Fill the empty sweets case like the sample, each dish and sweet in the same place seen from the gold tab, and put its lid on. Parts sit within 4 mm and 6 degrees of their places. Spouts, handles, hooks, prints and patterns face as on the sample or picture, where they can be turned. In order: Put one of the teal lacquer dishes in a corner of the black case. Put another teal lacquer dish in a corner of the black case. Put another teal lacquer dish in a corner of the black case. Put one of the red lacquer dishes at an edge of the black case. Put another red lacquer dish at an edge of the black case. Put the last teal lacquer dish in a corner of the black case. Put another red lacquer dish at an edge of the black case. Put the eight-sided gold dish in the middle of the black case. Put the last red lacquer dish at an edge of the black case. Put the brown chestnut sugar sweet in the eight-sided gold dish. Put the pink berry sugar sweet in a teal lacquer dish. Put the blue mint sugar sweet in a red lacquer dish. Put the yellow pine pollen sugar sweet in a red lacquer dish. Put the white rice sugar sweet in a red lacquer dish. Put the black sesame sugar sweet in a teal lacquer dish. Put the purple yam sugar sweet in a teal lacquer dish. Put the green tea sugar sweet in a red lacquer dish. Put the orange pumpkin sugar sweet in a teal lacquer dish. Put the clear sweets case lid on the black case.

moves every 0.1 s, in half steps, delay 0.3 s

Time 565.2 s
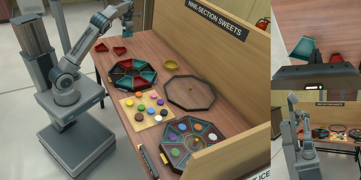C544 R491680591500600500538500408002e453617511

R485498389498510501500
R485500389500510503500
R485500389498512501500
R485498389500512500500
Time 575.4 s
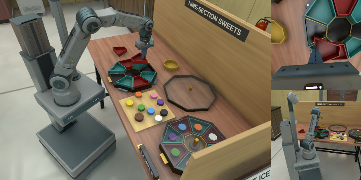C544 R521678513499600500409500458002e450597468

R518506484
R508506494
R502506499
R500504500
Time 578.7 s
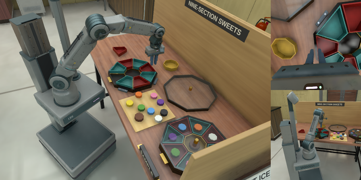C544 R535683504500600500407500462025e459603466

R558512524499506498500
R543516518
R528516511500504500500
R518512507
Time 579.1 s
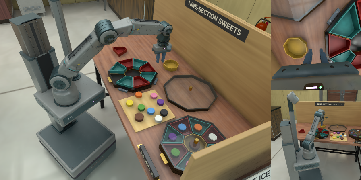C544 R548682510500600500406500466025e469613472

R510506503
R506502501
hold
hold
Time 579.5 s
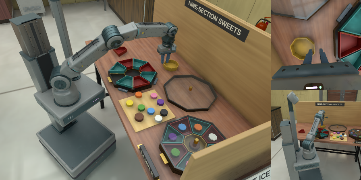C544 R555685512500600500405500469025e475621476

hold
R500516503
R500532503
R500536503
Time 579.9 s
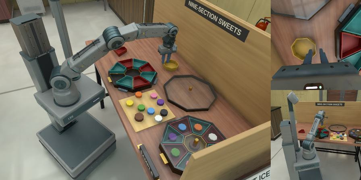C544 R555686512500600500405500469025e476622476

R500528500
R500520500
R500512500
R500506500
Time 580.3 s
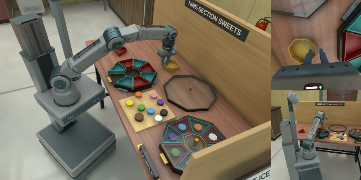C544 R555691513500600500405500469025e476623476

hold
hold
R499498498500500500475
hold
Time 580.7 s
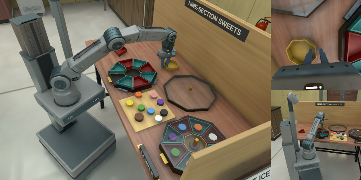C544 R555694513500600500405500469025e477623476

hold
hold
hold
hold
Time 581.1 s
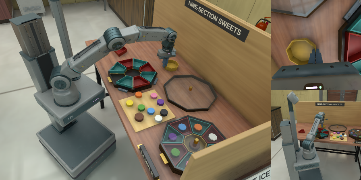C544 R555694513500600500405500469002e476623476

R500476500
R499454498
R489444496
R478450491
R464458485500498500500
R448468477
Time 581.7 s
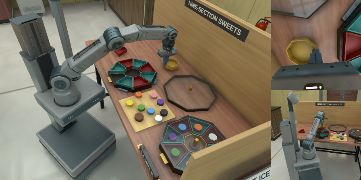C544 R555689513500600500405500469002e476623476

R430478470500498500500
R416484465502496499500e429428455
R408492461
R406496458500498500500
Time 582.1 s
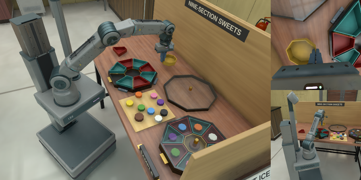C544 R548681510500600500405500468002e469613473

R403498460500496503500
R403500460
R403500457500498500500
R404498459500498500500
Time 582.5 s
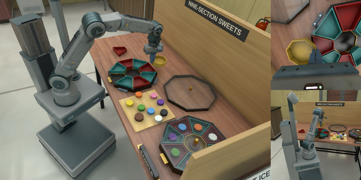C544 R530679502501600500406501466002e452599465

R408500461500496500500
R416504465
R430506470
R445506476500498500500
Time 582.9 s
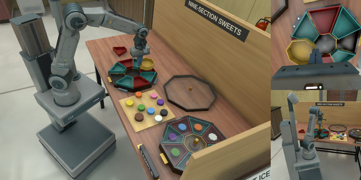C544 R509679494501600500407501464002e433589461

R464508485
R480508490498498501500
R492506496
R497506500
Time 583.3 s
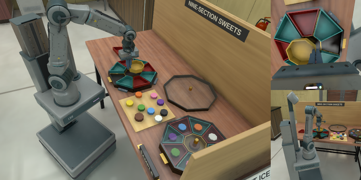C544 R494680487501600501408501462002e417584462

hold
hold
hold
R499518498
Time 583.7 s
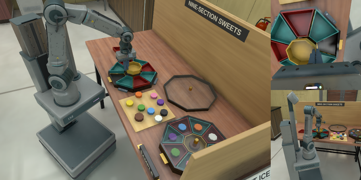C544 R491682486500600500408500461002e416584462

R497536500502498499500
R497540500
R497532500500500500500
R500524500
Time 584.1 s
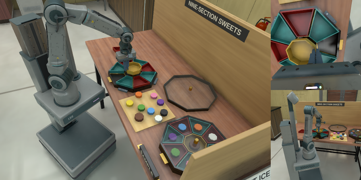C544 R491683486500600500408500461002e416584462

R500516500
R500508500
hold
hold
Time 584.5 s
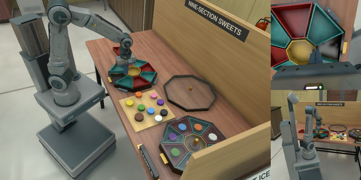C544 R491690486500600500408500461002e420585462

R500500500
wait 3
R500500500500500500513
hold
hold
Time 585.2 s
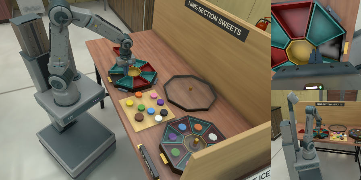C544 R490691486500600500408500461002e421585462

hold
R500490500
R499468498
R498452501
R497454512500498500500
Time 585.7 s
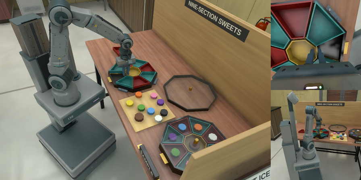C544 R490691486500600500408500461015e421585462

R493464528500498500510
R486474545500498500500
R479482563500496500500
R476488578
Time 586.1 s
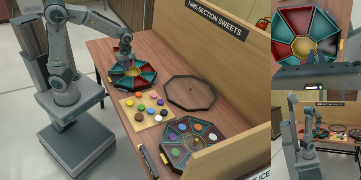C544 R490683487500600500408500460015e416584462

R473492590501496502500
R469496598501496502500
R469500603500496500500
R469500603500496500500
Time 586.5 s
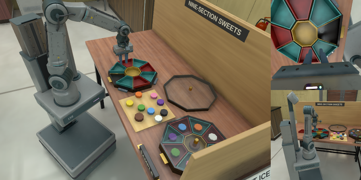C544 R486679502501600500409500458025e414584464

R469500603501496502500
R468500601501496502500
R468502601500496500500
R471508594500496500500
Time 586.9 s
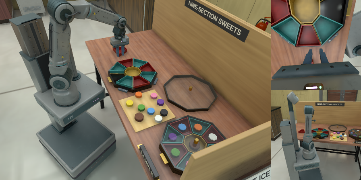C544 R480679523500600500410500455025e420585467

R475514584500496500500
R479520568500496500500
R484524552
R490524533503498500500
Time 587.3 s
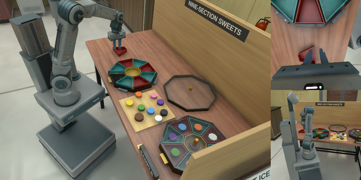C544 R473680544500600499412500453025e429588474

R494520519
R496510511
R498504507
hold
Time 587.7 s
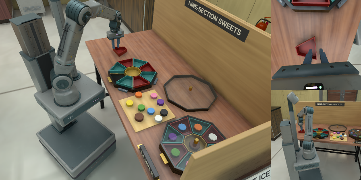C544 R471684554500600500413500451025e435592481

hold
R500514500499500498500
R500528500
R500534500
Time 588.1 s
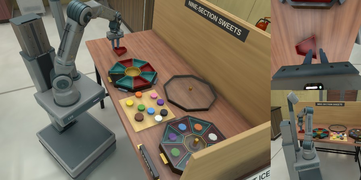C544 R470685555500600500413500451025e436592482

R499528498
R499518498
R500512500
hold
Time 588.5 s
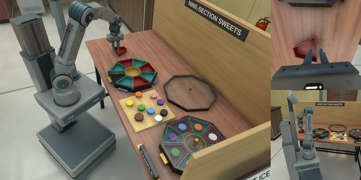C544 R470691555500600500413500451025e438593483

hold
R500498500500500500475
hold
hold
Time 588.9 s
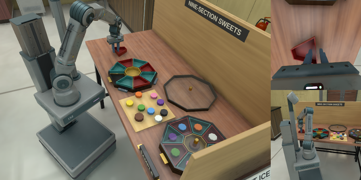C544 R470693555500600500413500451025e439594484

hold
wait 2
R500478500
R499454498
R498444487
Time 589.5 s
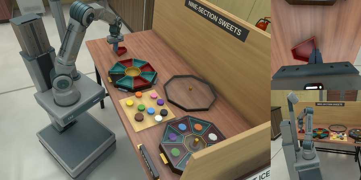C544 R470693555500600500413500451002e439594484

R498450474
R501458454500502500500
R502468436500504500500
R501478414
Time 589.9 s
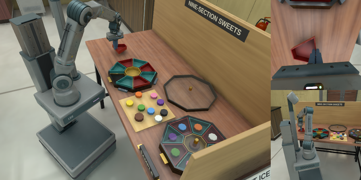C544 R470686554500600500413500451002e435592482

R500486400500504500500
R500492390
R501498384498504501500
R500500383497504500500
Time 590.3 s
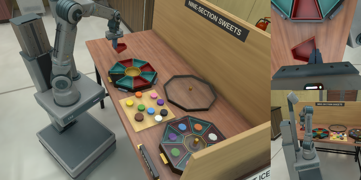C544 R470679542500600500412500453002e425587473

R500500383499504498500
R500498383500504500500
R503500383500504500500
R502502389498504501500
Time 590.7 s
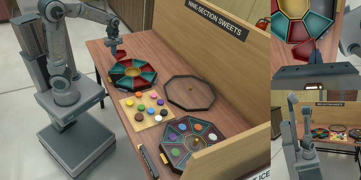C544 R470678518500600500411500455002e408583467

R502504399497504500500
R501506414497504500500
R500506433
R499508456500502500500
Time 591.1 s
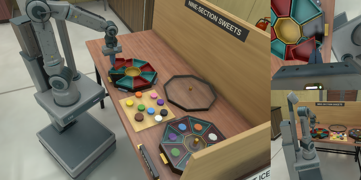C544 R470678496500600501409500457002e395583465

R501508474
R502506489
R500506497
R500504500
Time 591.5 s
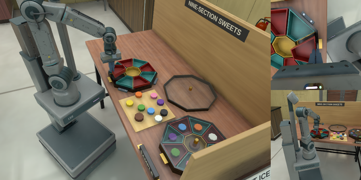C544 R470680479500600500408500460002e391583465

hold
hold
R500518500500502500500
R502538499
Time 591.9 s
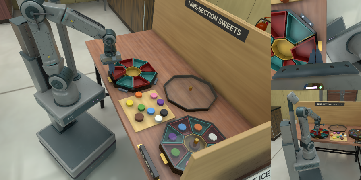C544 R470681477500600500408500460002e392583465

R502542499
R500534500
R500524500
R500516500
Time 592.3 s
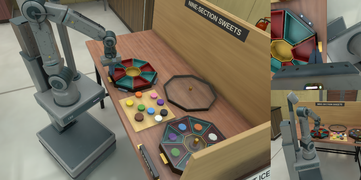C544 R470685477500600500408500461002e394583465

R500508500
hold
hold
R500502500500500500513
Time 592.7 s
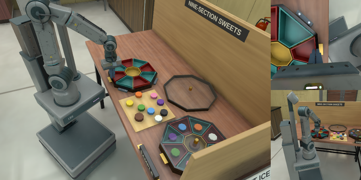C544 R470690478500600500408500461002e398583464

hold
hold
hold
R500494500
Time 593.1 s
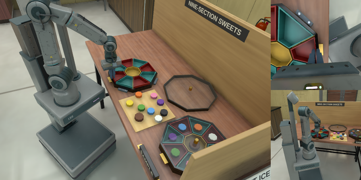C544 R470691477500600500408500461015e398583464

R500474500
R500454497
R504452489
R512464479500500500540
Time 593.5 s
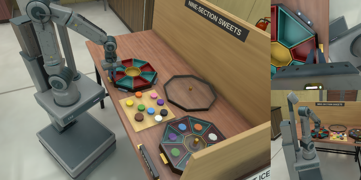C544 R470690477500600500408500461015e398583464

R520476463500500500540
R529482448500498500540
R537490432500498500513
R545494419
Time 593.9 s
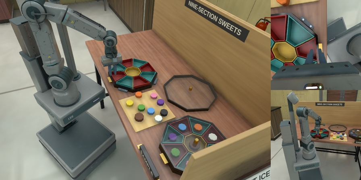C544 R471682475500600500408500461017e393583465

R547496410
R549498406
R549500406499498498500
R551502404
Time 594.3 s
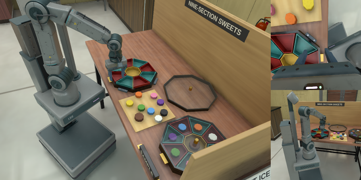C544 R480679460500600500408500460061e399583463

R551500404498498501500
R552500406
R551500407
R549502406499498498500
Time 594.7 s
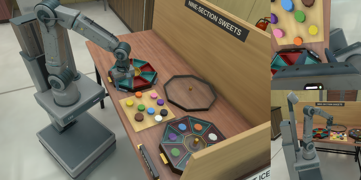C544 R490679439500600500409500459061e410583458

R546506411
R543512418
R537520432
R530528447
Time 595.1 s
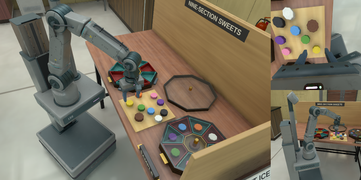C544 R501679420500600500409500458061e424586451

R519528466499498498500
R512524479
R504514489
R504504492
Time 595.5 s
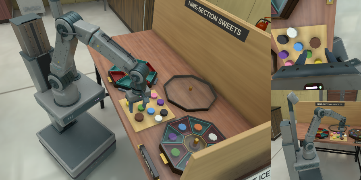C544 R508684406500600500410500457061e434591443

hold
hold
hold
R502516496500498500500
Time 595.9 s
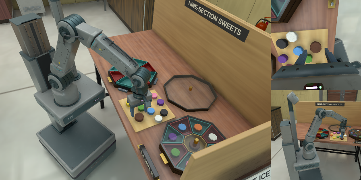C544 R509686404500600500410500457061e437593441

R502532493500494500500
R502538493
R500528497
R500518500
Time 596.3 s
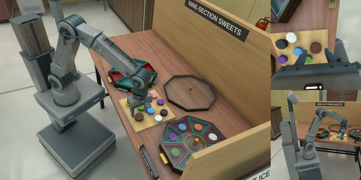C544 R509688403500600500410500456061e438593440

R500512500
hold
hold
R500500500500498500485
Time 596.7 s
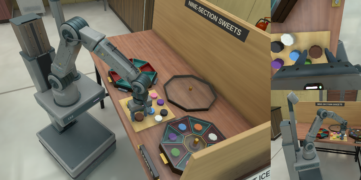C544 R510694403500600500411500454061e440594439

hold
hold
hold
hold
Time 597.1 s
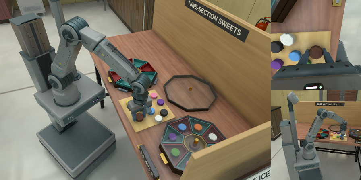C544 R510694403500600500411500454047e440595439

hold
R500476500
R500454503
R498448511
R498458524500502500500
R497466542
R492474563500502500500
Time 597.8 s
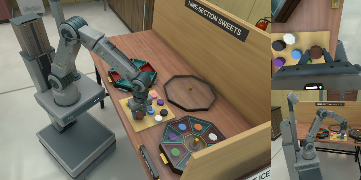C544 R510690403500600500411500454047e439594440

R491482584501502502500
R490488597501502502500
R490494607500502500500
R488498611500502500500
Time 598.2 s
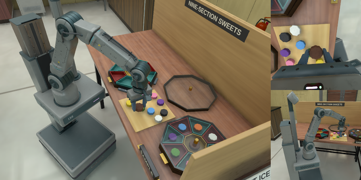C544 R509682411500600500411500455047e434591444

R488500614501502502500
R488500614501504502500
R488500614
R488500614502502499500
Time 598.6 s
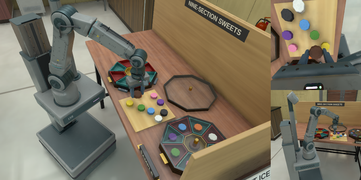C544 R507681433500600500410500456047e428587452

R488500614502502499500
R488500614
R489500608501502502500
R489504598501502502500
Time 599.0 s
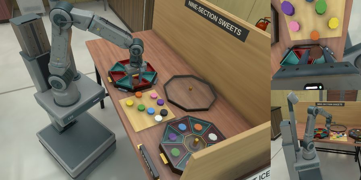C544 R504681457500600500409500458047e424586458

R491506582
R493508565500502500500
R497508542
R498508524502502499500
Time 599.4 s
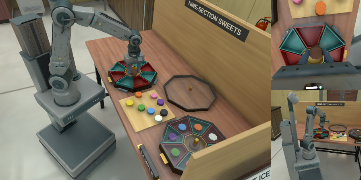C544 R503681478500600500409500459047e424586462

R498506511
R500506503
hold
hold
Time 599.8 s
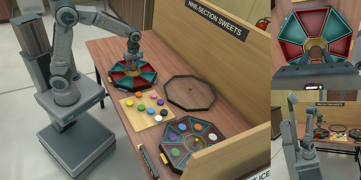C544 R501683490500600500408500461047e426586464

hold
R500514500
R502530499
R502536499
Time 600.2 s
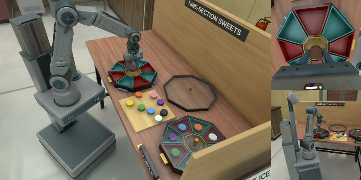C544 R501684491500600500408500461047e427587464

R500530500
R500522500
R499516498
hold
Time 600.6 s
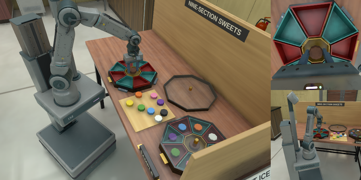C544 R502688490500600500408500461047e429587464

R500502500
hold
hold
R500500500500500500504
